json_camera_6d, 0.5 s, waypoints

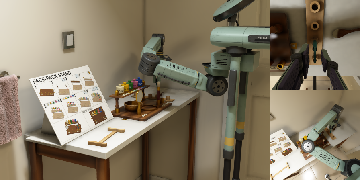R 140 -65 2101, 0 98 22, 48 -19 86, 24. Base. Camera 1324, 0 -98 -22
{"arm": {"position": [0.140, -0.065, 2.101], "rotation": [-0.877, -0.101, 0.469, 0.480, -0.192, 0.856], "gripper": 0.024}, "base": [0.000, 0.000, 0.000]}

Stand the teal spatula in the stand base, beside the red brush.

{"arm": {"position": [0.140, -0.055, 2.103], "rotation": [-0.877, -0.102, 0.469, 0.480, -0.192, 0.856], "gripper": 0.000}, "base": [0.000, 0.000, 0.000]}
